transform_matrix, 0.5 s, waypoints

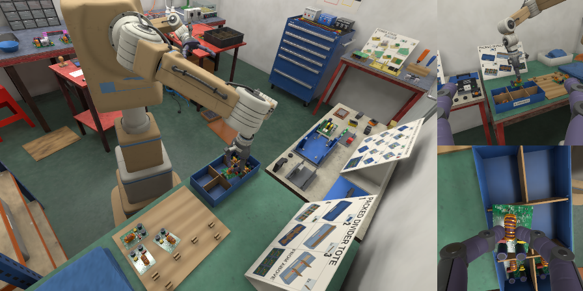R 307 -384 131, -16 -1 -99, -14 99 1, 10, tips 0 -14 145, 0 13 146. L 348 106 386, 0 -100 -7, -100 0 -1, 126, tips 0 75 146, 0 -74 147. Base. Camera -58 -823 812, 38 59 -71, 89 -43 12
right matrix: -0.977 -0.136 -0.163 0.307 -0.136 0.991 -0.011 -0.384 0.163 0.012 -0.987 0.131; gripper: 0.010; thumb: 0.000 -0.014 0.145; index: 0.000 0.013 0.146
left matrix: -0.009 -1.000 -0.002 0.348 -0.070 0.003 -0.998 0.106 0.997 -0.008 -0.071 0.386; gripper: 0.126; thumb: 0.000 0.075 0.146; index: 0.000 -0.074 0.147
base: 0.000 0.000 0.000

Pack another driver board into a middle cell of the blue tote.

right matrix: -0.936 -0.313 -0.159 0.325 -0.309 0.950 -0.052 -0.383 0.167 0.001 -0.986 0.128; gripper: 0.000; thumb: 0.000 0.001 0.138; index: 0.000 -0.009 0.136
left matrix: -0.010 -1.000 -0.002 0.348 -0.070 0.003 -0.998 0.106 0.998 -0.009 -0.070 0.386
